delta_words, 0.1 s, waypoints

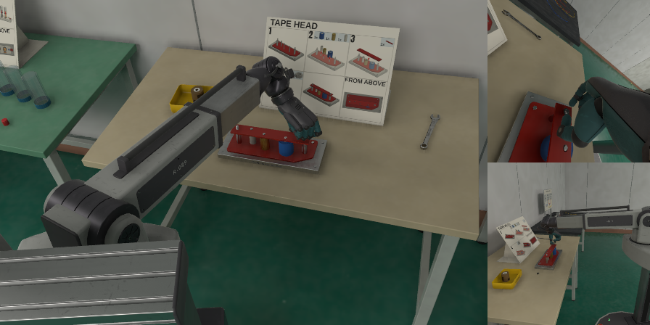R 83 969 1041, -2 100 -1, 79 1 -62, 4, tips 17 30 104, 18 64 105, 7 34 79, -9 29 73, -18 31 65. Base. Camera 1058, -7 71 70, 100 10 0

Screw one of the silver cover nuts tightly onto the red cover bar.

R right 2 near 3 ccw 40 close 1t500500500i500500500m500501506r500501503l500501503 B500500500
